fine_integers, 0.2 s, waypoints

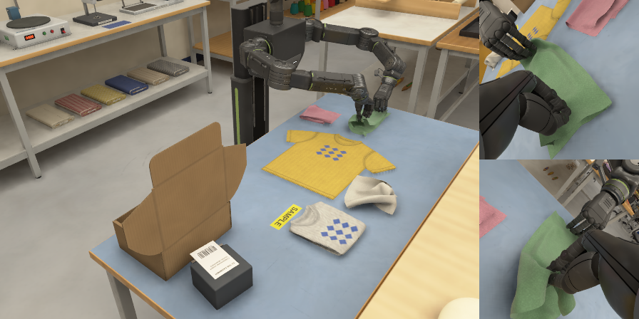R 543 -72 53, 0 0 -100, 0 100 0, 0, tips 11 31 104, 21 38 104, 4 41 106, -11 38 103, -23 40 92. L 548 92 19, 0 0 -100, 0 100 0, 0, tips 12 -34 102, 19 -39 104, 4 -38 104, -11 -38 102, -23 -40 92. Base. Camera 1201 -1581 882, -56 63 -55, 76 65 -4
54326,-7230,5300,-63,31382,-39,0,1090,3091,10435,2095,3760,10402,413,4127,10579,-1079,3792,10253,-2332,3972,9197,54755,9158,1909,-42,-31380,-38,0,1221,-3421,10233,1861,-3875,10425,409,-3785,10427,-1099,-3809,10198,-2283,-3984,9198,0,0,0

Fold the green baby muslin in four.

54274,-7195,5621,-59,31386,-34,0,1470,4864,9712,1668,2977,10057,418,3422,10229,-1076,3779,10249,-2324,3968,9196,54680,9573,3139,44,-31428,-44,0,1448,-4555,9758,1651,-3042,10021,421,-3507,10249,-1098,-3799,10195,-2267,-4069,9195,-1,1,-1
